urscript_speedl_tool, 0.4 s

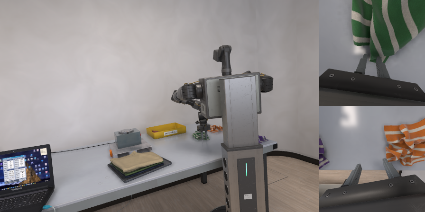R 618 428 1794, 0 100 0, -56 0 83, 62. L 351 526 1627, 0 100 0, 97 0 26, 27. Base. Camera 545, -1 12 99, 99 11 0

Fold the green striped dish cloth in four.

speedl(in_tool([0.000, 0.000, 0.000, 0.00, 0.00, 0.00]), a=5) # right
rq_move(112) # right
speedl(in_tool([0.000, 0.000, 0.000, 0.00, 0.00, 0.00]), a=5) # left
rq_move(255) # left
set_base([0.000, 0.000, 0.000])
